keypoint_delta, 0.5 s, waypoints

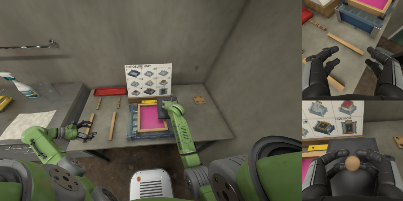R 139 640 497, 0 64 77, 100 -1 1, 12, tips 19 -14 130, 18 14 131, -18 16 131, -18 -16 131. L -405 661 275, 58 71 40, 57 0 -82, 70, tips 19 43 147, 18 -43 146, -18 -43 146, -18 43 146. Base. Camera 831, 0 78 63, 100 0 0

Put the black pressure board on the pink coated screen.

R394506453493501497484502500t500499500i500500500m500490494r500510494 L500500499502500497497500505t500500500i500500500m500500500r500501500 B500500500
